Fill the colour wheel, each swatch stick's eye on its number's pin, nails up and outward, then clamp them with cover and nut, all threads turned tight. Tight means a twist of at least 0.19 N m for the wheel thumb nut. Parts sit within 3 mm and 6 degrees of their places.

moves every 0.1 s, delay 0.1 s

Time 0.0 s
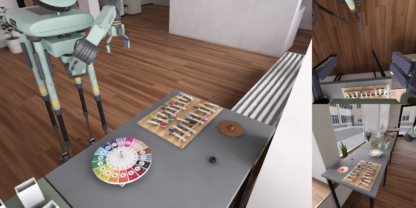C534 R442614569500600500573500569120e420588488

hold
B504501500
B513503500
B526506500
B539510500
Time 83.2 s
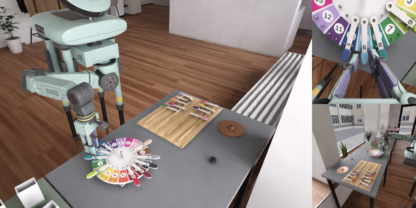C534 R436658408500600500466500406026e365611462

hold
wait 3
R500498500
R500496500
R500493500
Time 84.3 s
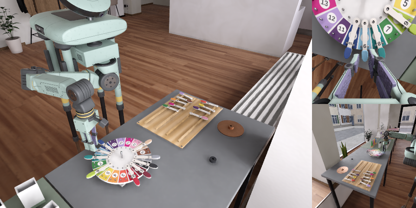C534 R437654409500600500466500406023e365609462

R525489530500502501500
R533494539500503500500
R539498546500504500500
R542502550500505500500e514496487
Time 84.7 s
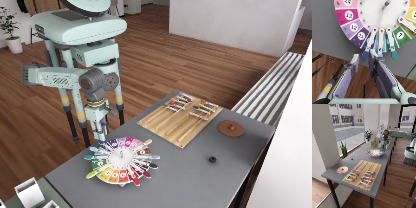C534 R446649420500600500464500407023e368604462

R543504551500505500500e519499481
R544506552501505499500e525499478
R546505553501505499500e532499473
R546505553501505499500e539498471
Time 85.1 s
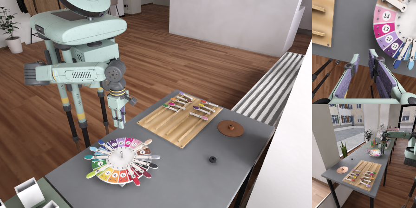C534 R466651443499600499457499410023e379601453

R546505553501505499500e548502467
R545505552501505499500e555505466
R546505554501505499500e565506467
R545506552501505499500e569501475
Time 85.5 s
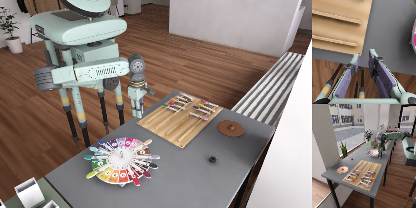C534 R484652465500600499450499413023e401601440

R544506552501505500500e575502480
R542506549500505500500e576507484
R540507547501504499500e574508492
R534510539501503499500e560502500
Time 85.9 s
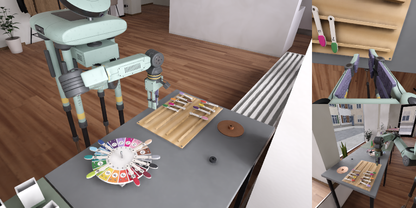C534 R500655483499600499445499416023e425602434

R527511531501502499500e549505503
R520511522e538514500
R512510513500501499500e524514499
R506508506
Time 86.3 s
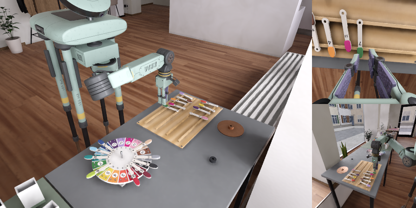C534 R512659498499600500443500418023e449606434

R502505502
hold
hold
R500500500
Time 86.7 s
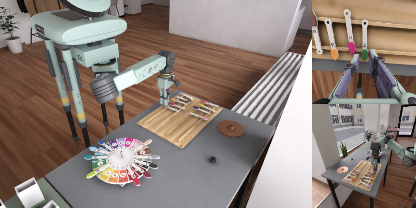C534 R513661499500600500442500419023e450606434

hold
hold
R500502500
R500503500
R499506499
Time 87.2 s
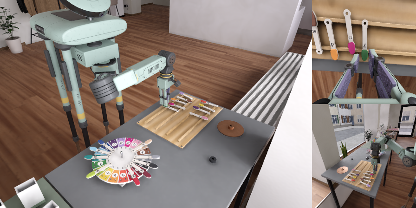C534 R513662499500600500442500418023e449607434

R499507499501500500500
R499508499
R500508499
R500506500
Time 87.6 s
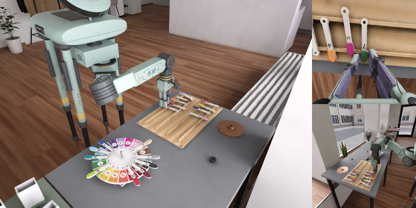C534 R512665498500600501442500418023e449608433

R500504500
hold
hold
R500501500500500500490
hold
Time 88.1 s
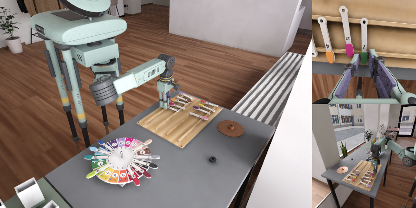C534 R512666498500600500442500418022e449609433

hold
hold
hold
hold
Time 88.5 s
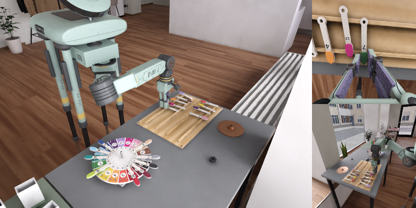C534 R512666498500600500442500419017e449609433

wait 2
R500498500
R500496500
R500493500
R499490499
R497485495500499500500
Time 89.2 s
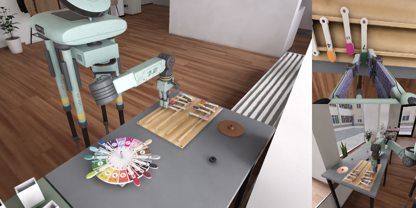C534 R512664498500600501442501418016e449608434

R494481490
R488478482500497500500
R482479474500495500500
R475482463500492501500e460514492
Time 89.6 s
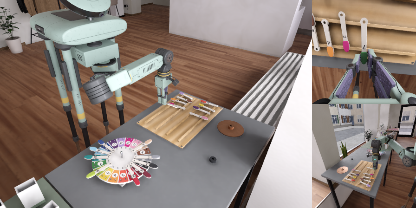C534 R509656493501600501445501417016e443607433

R470486456499490501500e449509496
R466490450499488501500e436500503
R463493446499486500500e431499509
R463495445500485500500e434500514
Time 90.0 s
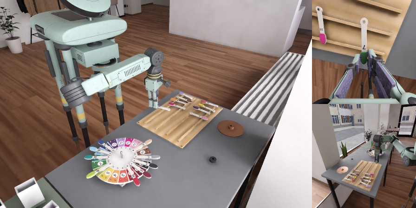C534 R496650474500600500458501409016e422610432

R462496443500484501500e437496520
R462495444499484501500e445496522
R461495444499485501500e451497523
R462495443499485500500e458498523
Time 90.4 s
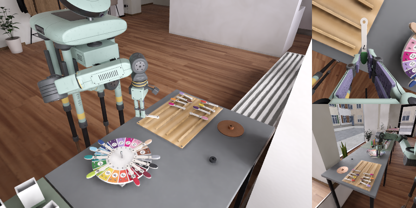C534 R481648452500600501479501402016e396610439

R462495443499485500500e466497522
R463495445499485501500e473491522
R462495444499485501500e480494517
R462495443499484501500e485498512
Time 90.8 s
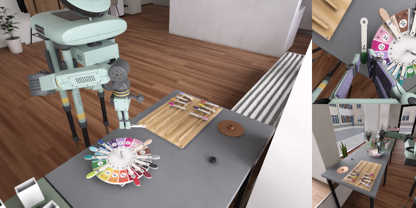C534 R465646429500600501499501400016e381608448

R462496442499484500500e489497510
R464497444499485500500e495498505
R464497445499486500500
R467503450499487501500e501501499
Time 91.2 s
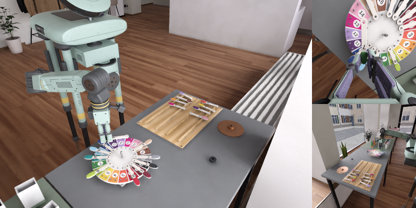C534 R450644406501600501521501402016e376608452

R472509457499490501500e502496500
R478515464498493501500e502500498
R484519472499496500500
R490519482499498500500
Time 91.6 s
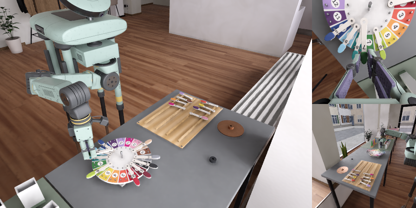C534 R438648389500600500533500406016e376608451

R494516488
R497511495
R500506498
hold
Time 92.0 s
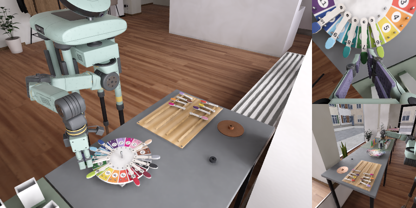C534 R436654385500600500534500406016e376612450

R500500500500499500500
R500500500
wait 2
R500501500
R500502501
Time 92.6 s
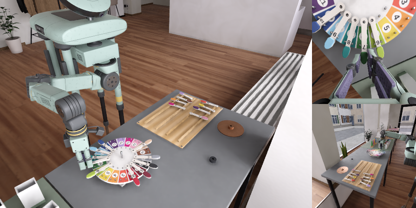C534 R436655385500600500535500406016e376612450

R501504501
R501506501
R500506501
R500506501
